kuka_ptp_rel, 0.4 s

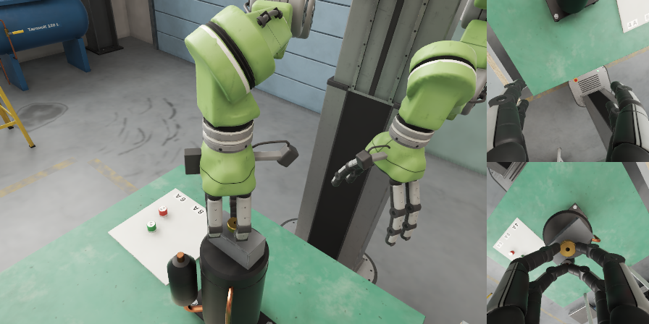R joints -26 31 63 5 43 -123 19, 587 46 285, 0 0 -100, 65 76 0, 19, tips 18 -17 146, 18 18 146, -18 6 142, -18 -6 142. L joints 1 -55 76 97 67 -150 130, 342 180 236, 7 -9 -99, -41 -91 5, 126, tips 18 74 147, 18 -74 147, -18 -74 147, -18 74 147. Torso joints 782. Base. Camera 835 269 659, -62 -49 -61, -65 76 5

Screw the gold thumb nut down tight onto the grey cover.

R: PTP_REL {A1 -0.18, A2 -3.76, A3 6.52, A4 -3.27, A5 -0.48, A6 0.58, A7 48.64}
R: GRIP(4.1)
L: PTP_REL {A1 0.01, A2 0.06, A3 0.01, A4 -0.08, A5 0.01, A6 -0.01, A7 0.00}
